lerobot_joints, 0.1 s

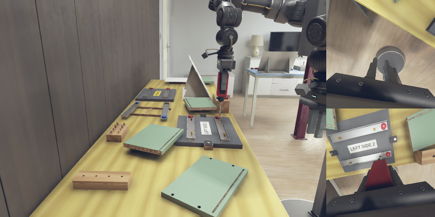R joints 104 26 -119 114 -65 3 13, 473 -200 188, 1 -1 -100, -31 -95 1, 42. L joints 96 30 -120 129 -65 -13 0, 385 217 132, 0 0 -100, -9 -100 0, 20. Torso joints 794. Base. Camera 952 724 396, -21 -93 -30, -98 22 0
{"right_j1.pos": 104.1, "right_j2.pos": 26.3, "right_j3.pos": -118.6, "right_j4.pos": 113.8, "right_j5.pos": -65.2, "right_j6.pos": 2.5, "right_j7.pos": 12.8, "right_grip.pos": 38, "left_j1.pos": 95.5, "left_j2.pos": 29.9, "left_j3.pos": -119.9, "left_j4.pos": 128.8, "left_j5.pos": -65.5, "left_j6.pos": -12.9, "left_j7.pos": -0.3, "left_grip.pos": 18, "t1.pos": 794.5, "forward.pos": 0.0, "left.pos": 0.0, "turn_left.pos": 0.0}

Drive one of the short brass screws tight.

{"right_j1.pos": 103.1, "right_j2.pos": 26.6, "right_j3.pos": -118.9, "right_j4.pos": 113.2, "right_j5.pos": -64.5, "right_j6.pos": 2.0, "right_j7.pos": 12.1, "right_grip.pos": 29, "left_j1.pos": 95.7, "left_j2.pos": 29.8, "left_j3.pos": -119.8, "left_j4.pos": 128.6, "left_j5.pos": -65.5, "left_j6.pos": -12.5, "left_j7.pos": -0.5, "left_grip.pos": 18, "t1.pos": 793.7, "forward.pos": 0.0, "left.pos": 0.0, "turn_left.pos": 0.0}
